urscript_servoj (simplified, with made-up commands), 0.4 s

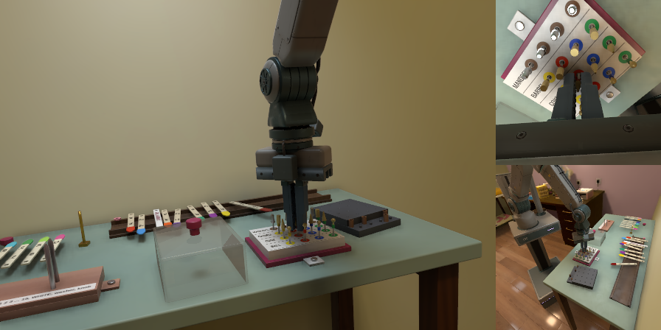R joints -17 40 7 104 -8 37 49, 530 196 45, 0 0 -100, -34 -94 0, 5. Torso joints 560. Camera -25 176 232, 97 16 -16, 15 -99 -8
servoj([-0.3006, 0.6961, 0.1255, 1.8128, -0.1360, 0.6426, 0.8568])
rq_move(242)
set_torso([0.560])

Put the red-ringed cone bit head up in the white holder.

servoj([-0.3005, 0.6936, 0.1260, 1.8124, -0.1354, 0.6459, 0.8566])
rq_move(208)
